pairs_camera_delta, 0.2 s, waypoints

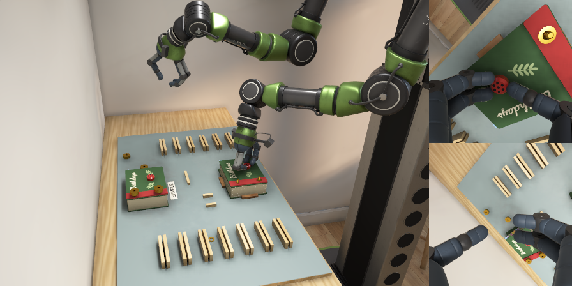R -151 -191 1149, -18 79 58, 90 38 -23, 30, tips 0 -24 129, 12 23 131, -12 23 131. L 100 75 1132, 8 80 60, -52 55 -66, 14, tips 0 16 129, 12 -16 131, -12 -16 130. Base. Camera 1484, 1 -88 -48

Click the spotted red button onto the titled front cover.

R: position x=+0 y=+0 z=+0 thumb thumb_x=+0 thumb_y=+0 thumb_z=+0 index index_x=+0 index_y=+0 index_z=+0 middle middle_x=+0 middle_y=+0 middle_z=+0 | L: position x=+0 y=+1 z=+1 grip=-14 thumb thumb_x=+0 thumb_y=-3 thumb_z=-1 index index_x=+0 index_y=+4 index_z=-2 middle middle_x=+0 middle_y=+5 middle_z=-2 | base forward=+0 left=+0 turn_left=+0.0
